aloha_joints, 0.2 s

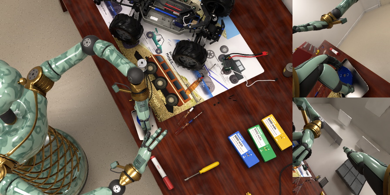R joints 96 15 90 55 20 -22 -113, 566 76 897, 51 73 -45, 12 46 88, 24, tips 46 87 63, 23 120 81, 3 127 89. L joints 121 46 70 77 -53 -64 -29, 470 174 800, 0 0 -100, -59 81 0, 58, tips 13 -4 105, 17 -74 105, 3 -75 105. Torso joints 420. Camera 682 -334 2443, -13 34 -93, 95 31 -2
[2.120, 0.811, 1.215, 1.339, -0.930, -1.125, -0.507, 0.71, 0.013, -0.004, 0.105, 0.017, -0.074, 0.105, 0.003, -0.075, 0.105, 1.669, 0.264, 1.567, 0.962, 0.346, -0.380, -1.964, 0.29, 0.046, 0.087, 0.063, 0.023, 0.120, 0.081, 0.003, 0.127, 0.089, 0.420]

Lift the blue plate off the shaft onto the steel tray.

[2.116, 0.813, 1.212, 1.348, -0.931, -1.114, -0.505, 0.53, 0.012, -0.020, 0.104, 0.018, -0.065, 0.105, 0.004, -0.069, 0.104, 1.669, 0.264, 1.568, 0.962, 0.346, -0.380, -1.965, 0.30, 0.046, 0.087, 0.063, 0.022, 0.120, 0.081, 0.003, 0.130, 0.085, 0.420]
